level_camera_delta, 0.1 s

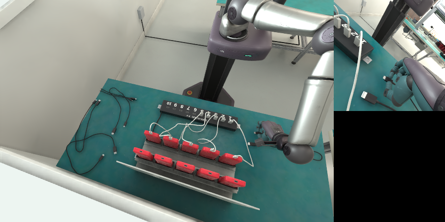R 400 731 238, -1 100 8, 12 -8 99, 2, tips 17 34 106, 18 57 109, 7 45 62, -10 43 56, -22 42 51. Base. Camera 754, -5 89 45, 100 6 0

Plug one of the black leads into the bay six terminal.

R501498500500500500498t501511494i502488493m500500500r500501500l500500500 B500500500
